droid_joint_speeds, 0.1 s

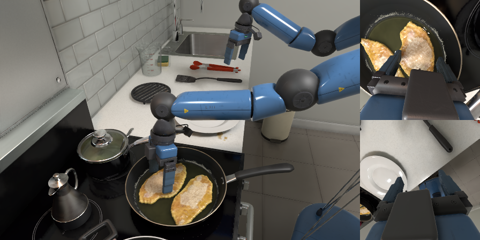R joints -12 51 69 0 -111 27, 696 -81 168, 14 3 -99, -25 -96 -6, 94. L joints 26 58 28 -13 -81 35, 651 545 26, -2 24 -97, 86 -50 -14, 94. Torso joints 718. Camera 319 929 585, 45 -68 -58, -84 -54 -2

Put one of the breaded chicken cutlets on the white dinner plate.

[0.00, 0.00, 0.01, 0.00, -0.01, 0.00, 0.00, 0.03, -0.13, 0.29, 0.01, -0.15, -0.06, 0.00, 0.000]
